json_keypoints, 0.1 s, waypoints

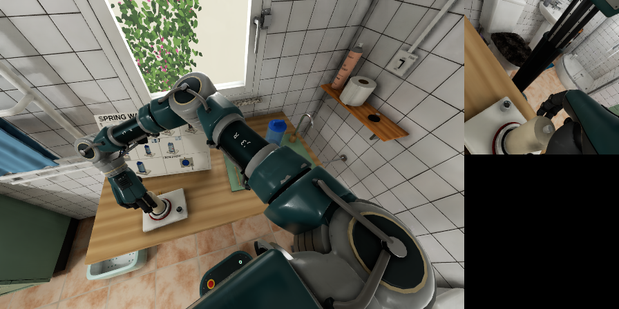R 439 109 136, 0 0 -100, -99 -12 0, 56, tips 15 11 125, 24 82 125, 6 82 125, -10 41 66, -21 39 60. Base. Head -31 53. Camera 119 -38 658, 51 -31 -80, -51 -86 0
{"arm": {"points": [438.8, 108.4, 256.3, 477.1, 113.2, 136.5, 401.4, 104.1, 136.2], "thumb": [14.9, 11.1, 124.5], "index": [23.9, 82.1, 125.2], "middle": [6.1, 82.5, 125.5], "ring": [-9.9, 40.7, 65.7], "little": [-20.9, 39.3, 59.5]}, "base": [0.0, 0.0, 0.000], "head": [-0.540, 0.926]}

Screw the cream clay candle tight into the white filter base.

{"arm": {"points": [438.3, 110.2, 256.8, 476.6, 115.3, 136.9, 400.8, 105.7, 136.6], "thumb": [14.7, 10.4, 124.5], "index": [23.9, 82.2, 125.2], "middle": [6.1, 82.6, 125.5], "ring": [-9.9, 40.8, 65.6], "little": [-21.4, 39.3, 59.0]}, "base": [-0.1, -0.2, -0.001], "head": [-0.530, 0.924]}
